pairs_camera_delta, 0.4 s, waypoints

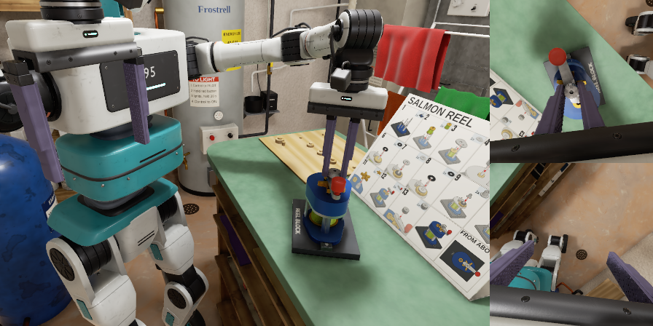R -197 -17 437, -1 89 45, -53 38 -76, 128. L 179 15 630, -2 89 45, -94 -16 28, 23. Base. Camera 476, 1 -89 -45

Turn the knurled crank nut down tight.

R: position x=+0 y=+0 z=+0 | L: position x=+1 y=-1 z=+1 rotation rx=-0.6 ry=+42.2 rz=+21.0 grip=-23 | base forward=+0 left=+0 turn_left=+0.0
